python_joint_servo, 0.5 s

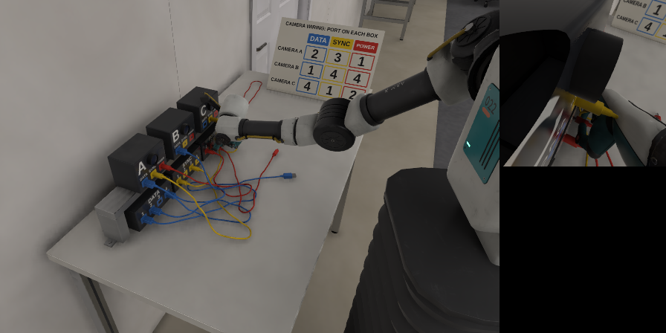R joints 37 23 40 -7 -61 108, 563 -540 16, 44 13 -89, -28 -92 -27, 1, tips 16 34 106, 18 55 109, 7 45 63, -10 43 57, -22 41 51. Torso joints 452. Base. Camera 356 435 722, 8 -78 -62, -99 -11 1
arm.servo_j([0.641, 0.394, 0.692, -0.126, -1.069, 1.892])
arm.gripper.move(0.001)
arm.move_thumb(0.016, 0.034, 0.106)
arm.move_index(0.018, 0.055, 0.109)
arm.move_middle(0.007, 0.045, 0.063)
arm.move_ring(-0.010, 0.043, 0.057)
arm.move_little(-0.022, 0.041, 0.051)
torso.move(0.452)
base.move(0.000, 0.000, 0.000)

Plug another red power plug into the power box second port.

arm.servo_j([0.722, 0.387, 0.570, -0.152, -1.024, 1.883])
arm.gripper.move(0.000)
arm.move_thumb(0.020, 0.058, 0.092)
arm.move_index(0.024, 0.034, 0.092)
arm.move_ring(-0.010, 0.044, 0.056)
arm.move_little(-0.021, 0.041, 0.052)
